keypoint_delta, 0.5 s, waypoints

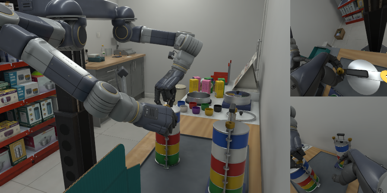R 48 287 657, 20 70 69, 98 -9 -20, 24, tips 15 19 125, 15 74 125, 6 43 74, -10 40 66, -21 39 59. L 77 291 852, 10 99 3, 91 -10 41, 18, tips 16 -31 124, 24 -64 125, 6 -63 125, -10 -43 56, -22 -42 51. Base. Camera 575, -1 29 96, 100 2 0

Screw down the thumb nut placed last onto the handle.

R500500499504500500495501502t500500500i500499500m500500500r500500500l500500499 L499500506507499461493500511t500501500i500499500m500499500r500500500l501500500 B500500500
